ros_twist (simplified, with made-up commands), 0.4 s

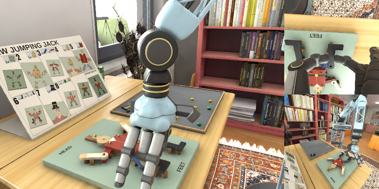R 773 125 65, 2 2 -100, 68 73 3, 12, tips 0 -19 158, 30 115 164, 0 16 160, -30 116 164. Base. Camera 931 579 421, -25 -90 -35, -96 28 -1

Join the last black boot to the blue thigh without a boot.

twist: {linear: {x: -0.001, y: 0.001, z: -0.012}, angular: {x: -0.03, y: 0.02, z: 0.03}}
gripper: {position: 0.000}
thumb: {thumb_x: 0.000, thumb_y: 0.000, thumb_z: 0.000}
index: {index_x: 0.000, index_y: 0.000, index_z: 0.000}
middle: {middle_x: 0.000, middle_y: 0.000, middle_z: 0.000}
ring: {ring_x: 0.000, ring_y: 0.000, ring_z: 0.000}
cmd_vel: {linear: {x: 0.000, y: 0.000}, angular: {z: 0.000}}
